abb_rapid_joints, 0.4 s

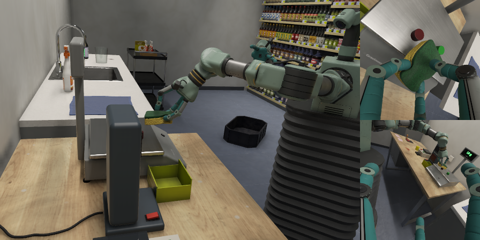R joints 53 34 -11 109 -88 104 -148, 408 -111 330, -19 96 -19, 98 18 -7, 142, tips 0 -82 147, 71 41 147, -71 41 147. L joints 127 76 -124 95 -132 77 29, 545 589 192, 54 30 -79, 69 38 62, 38, tips 0 27 147, 23 -13 146, -23 -14 146. Torso joints 371. Camera 64 1412 513, 42 -84 -34, -88 -48 8
T_ROB_R: MoveAbsJ [52.6,33.7,-10.6,108.5,-88.1,104.2,-148.2], vmax, fine, tool0;
T_ROB_R: g_MoveTo 142.1;
T_ROB_R: Set_thumb [0.0,-81.8,146.7];
T_ROB_R: Set_index [70.7,40.8,146.7];
T_ROB_R: Set_middle [-70.7,40.8,146.7];
T_ROB_L: MoveAbsJ [127.4,76.3,-124.2,95.0,-132.4,77.3,29.4], vmax, fine, tool0;
T_ROB_L: g_MoveTo 37.7;
T_ROB_L: Set_thumb [0.0,26.8,146.8];
T_ROB_L: Set_index [22.9,-13.3,146.3];
T_ROB_L: Set_middle [-23.5,-13.6,146.3];
Set_torso [370.6];

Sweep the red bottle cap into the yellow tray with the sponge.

T_ROB_L: MoveAbsJ [118.8,72.3,-123.0,88.2,-128.8,67.8,32.2], vmax, fine, tool0;
T_ROB_L: g_MoveTo 23.1;
T_ROB_L: Set_thumb [0.0,26.6,146.3];
T_ROB_L: Set_index [13.9,-13.2,144.3];
T_ROB_L: Set_middle [-14.3,-12.3,144.0];
